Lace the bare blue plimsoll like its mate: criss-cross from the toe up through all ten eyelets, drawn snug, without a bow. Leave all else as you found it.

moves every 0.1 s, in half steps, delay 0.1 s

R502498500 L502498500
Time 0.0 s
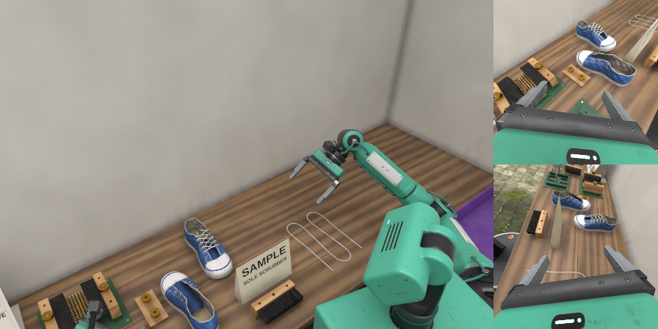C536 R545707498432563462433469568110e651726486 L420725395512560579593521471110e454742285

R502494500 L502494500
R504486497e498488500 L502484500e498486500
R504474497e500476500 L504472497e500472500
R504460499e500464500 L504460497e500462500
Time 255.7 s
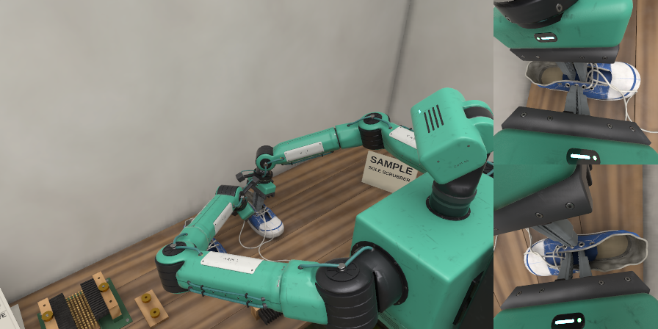C536 R507752525482598487441500581012e605668525 L502750522528579554553534422001e462684404

R494498493488500519500
R499498494492500512500
hold
hold
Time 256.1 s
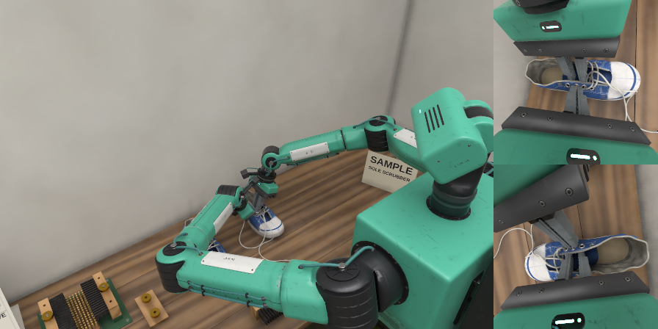C536 R506752524472594480442500581012e610672527 L502750522528579554553534422001e462684404

R501498496500500500488
hold
hold
hold
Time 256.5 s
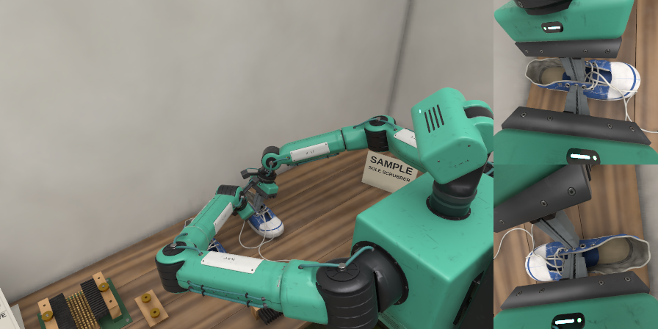C536 R506752524472594480442500581001e610672528 L502750522528579554553534422001e462684404

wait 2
L502498500500502500511
hold
L504500497500500500500
L504500497
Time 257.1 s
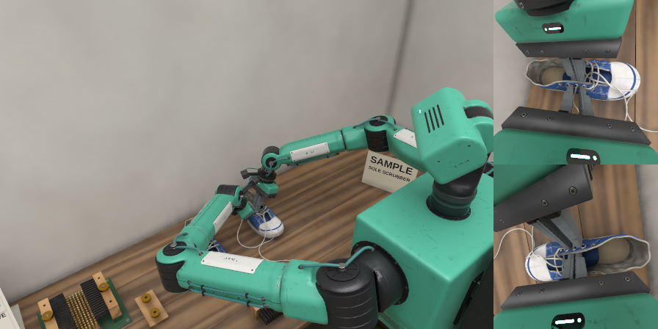C536 R506752524472594480442500581001e610672528 L502750522529579554552534422012e462684404

R502498500501500496500 L501498494500500498500
R504498501506500491500 L497496486503502495500
R507498503511500485500 L492492481505504493500
R506498501513500483500 L490490482507504492500
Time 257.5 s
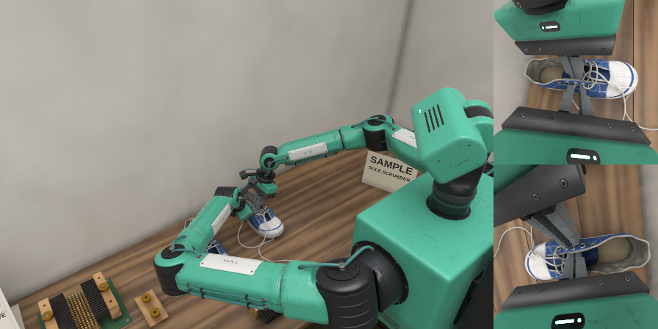C536 R506752525477596483442500581001e608671527 L502749520531578555553534422012e461685402

R507500503513500483500 L488490484504502491500
R507500503513500483500 L488492484501502487500
R507500505515500483500 L487492486501504485500
R506500501515500483500 L485492487501504484500
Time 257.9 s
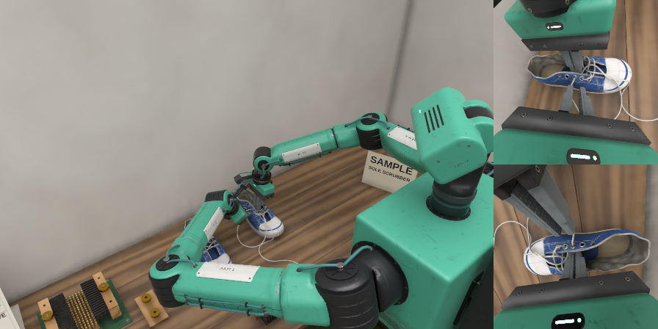C536 R507753525490599492441500581001e602667524 L499748517539574556554531422012e459687397

R506498501512500481500 L483490487501504484500e500514488
R507498503512502481500e460490474 L485492489501504484500
R507498503513500483500 L484492491501502485500
R507496503513500483500 L486492491499502484500
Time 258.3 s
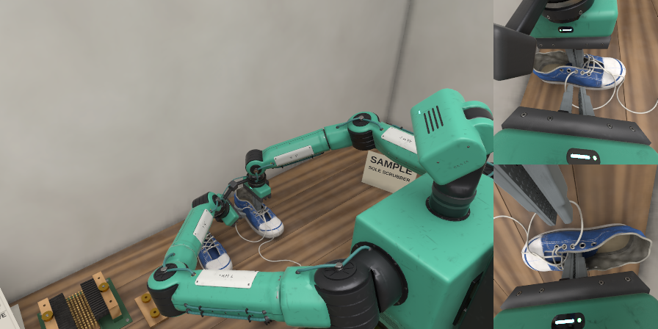C536 R508753526504600502442500581001e595665520 L495746515549568555555525420012e459690393

R502496508510500488500 L479492496496504482503
R490494520502500498500 L465486509494504479500
R480488531494500509500 L459484529486502481493
R475476538486500519500 L458484554478500492500
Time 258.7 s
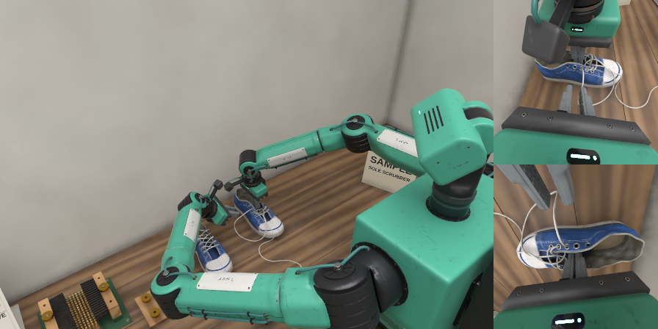C536 R507752529510599506442501581001e589664516 L488745515560562551556513418014e460693394

R481462535486500521500 L468484562478500501500
R494454520489500517500 L480488549482500504500
R499460504494500509500 L487492527491498504500
L494494509496498503500
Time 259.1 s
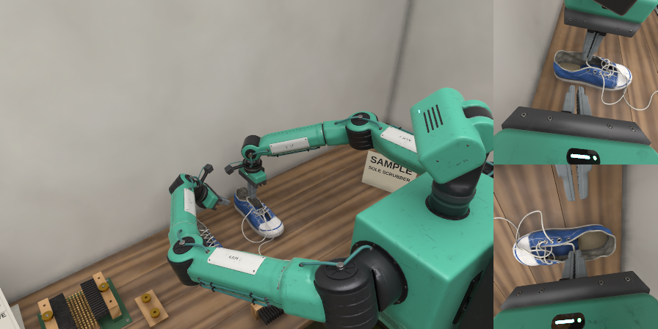C536 R503744536496600497442500581001e593664519 L481742527560568541556500417006e467688413

R502494498
hold
hold
hold
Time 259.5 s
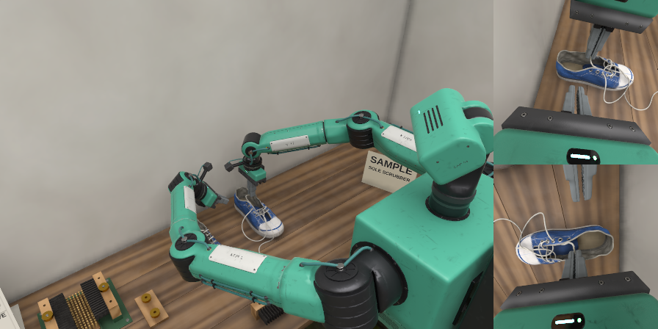C536 R502743535496600497442500581001e594663519 L480742528560569541556500417006e469687415

hold
R506500499 L504496497
hold
L504496499
